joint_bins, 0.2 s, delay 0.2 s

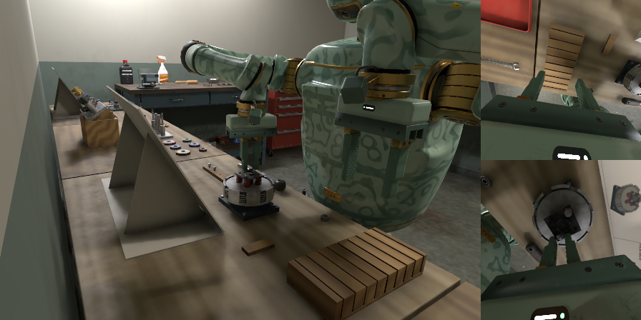R joints 114 29 -98 128 -114 98 -7, 371 -79 98, 0 1 -100, 97 -25 0, 17. L joints 120 64 -88 132 148 -120 -70, 385 254 178, 1 0 -100, 0 -100 0, 60. Torso joints 234. Base. Camera 764 516 342, -50 -81 -31, -86 52 2

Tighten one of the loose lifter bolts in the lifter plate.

128 128 128 128 128 128 128 0 128 128 128 128 128 128 128 139 128 128 128 128
